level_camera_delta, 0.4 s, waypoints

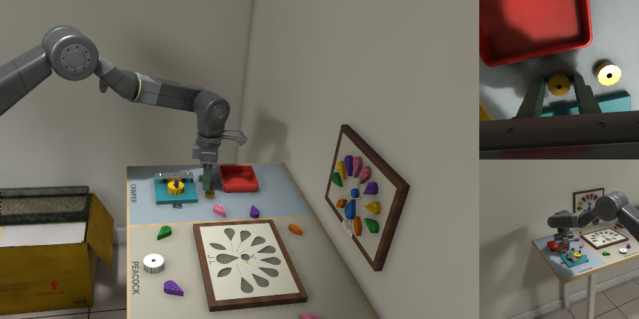R -29 665 1075, 0 100 -1, 5 -1 -100, 37. Camera 680, 5 48 88, 100 -10 0

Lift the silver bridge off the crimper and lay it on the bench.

R498457499500500500500
